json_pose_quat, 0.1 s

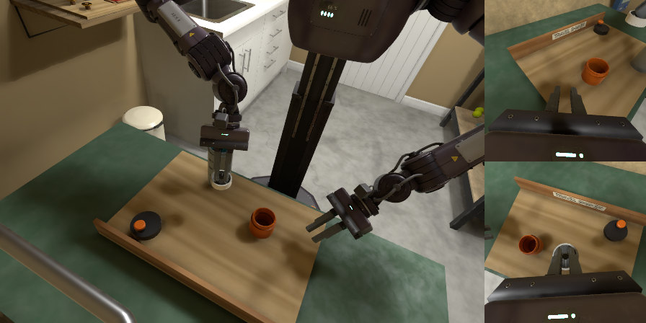R 467 -174 161, 48 13 -87, 27 -96 0, 12. L 487 82 83, 47 -63 -61, -80 -60 -1, 20. Base. Camera 879 -43 644, -70 -14 -70, -30 95 10
{"right": {"position": [0.467, -0.174, 0.161], "rotation": [0.036, -0.958, -0.130, -0.254], "gripper": 0.012}, "left": {"position": [0.487, 0.082, 0.083], "rotation": [0.197, 0.801, -0.404, 0.396], "gripper": 0.020}, "base": [0.000, 0.000, 0.000]}

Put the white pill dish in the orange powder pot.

{"right": {"position": [0.467, -0.127, 0.151], "rotation": [0.042, -0.954, -0.153, -0.252], "gripper": 0.008}}
